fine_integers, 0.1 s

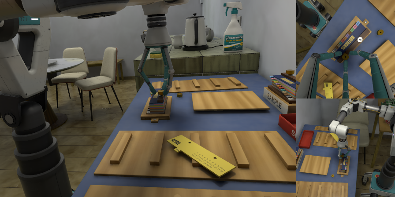R 456 120 880, 0 0 -100, 95 30 0, 30, tips 0 -21 199, 19 11 200, -18 11 200. Camera 606 -539 1084, -27 91 -32, 96 26 -8
45622,11964,87966,-18560,-25318,20,2987,0,-2118,19900,1906,1059,19991,-1818,1055,19961

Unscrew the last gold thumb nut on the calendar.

45666,11963,87977,-25620,-18111,11,2984,0,-2124,19897,1878,1068,20011,-1918,1055,19961
